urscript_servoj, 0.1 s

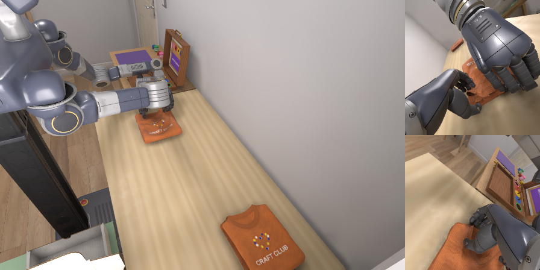R joints -16 79 -111 64 94 -37 -8, 382 213 30, -1 -14 -99, 5 99 -14, 43, tips 14 18 124, 21 76 125, 4 76 125, -13 76 122, -28 78 109. L joints 44 47 -55 57 86 -92 -94, 501 211 36, -1 -21 -98, 4 98 -21, 43, tips 15 -18 124, 21 -75 125, 4 -76 125, -12 -77 122, -27 -78 109. Torso joints 561. Base. Camera 198 -840 828, 35 65 -68, 90 -44 4
servoj([-0.2771, 1.3855, -1.9455, 1.1104, 1.6440, -0.6513, -0.1464]) # right
rq_move(140) # right
set_thumb([0.014, 0.018, 0.124]) # right
set_index([0.021, 0.076, 0.125]) # right
set_middle([0.004, 0.076, 0.125]) # right
set_ring([-0.013, 0.076, 0.122]) # right
set_little([-0.028, 0.078, 0.109]) # right
servoj([0.7760, 0.8213, -0.9653, 0.9876, 1.5026, -1.6020, -1.6345]) # left
rq_move(141) # left
set_thumb([0.015, -0.018, 0.124]) # left
set_index([0.021, -0.075, 0.125]) # left
set_middle([0.004, -0.076, 0.125]) # left
set_ring([-0.012, -0.077, 0.122]) # left
set_little([-0.027, -0.078, 0.109]) # left
set_torso([0.561])
set_base([0.000, 0.000, 0.0000])

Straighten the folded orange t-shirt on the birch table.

servoj([-0.2763, 1.3854, -1.9465, 1.1121, 1.6422, -0.6503, -0.1450]) # right
rq_move(146) # right
set_thumb([0.015, 0.020, 0.124]) # right
set_index([0.021, 0.074, 0.125]) # right
set_middle([0.004, 0.073, 0.125]) # right
set_ring([-0.013, 0.074, 0.122]) # right
set_little([-0.028, 0.075, 0.109]) # right
servoj([0.7750, 0.8217, -0.9674, 0.9906, 1.4985, -1.6002, -1.6294]) # left
rq_move(146) # left
set_thumb([0.015, -0.020, 0.124]) # left
set_index([0.021, -0.073, 0.125]) # left
set_middle([0.004, -0.073, 0.125]) # left
set_ring([-0.012, -0.074, 0.122]) # left
set_little([-0.027, -0.076, 0.109]) # left
set_base([0.000, 0.000, 0.0001])
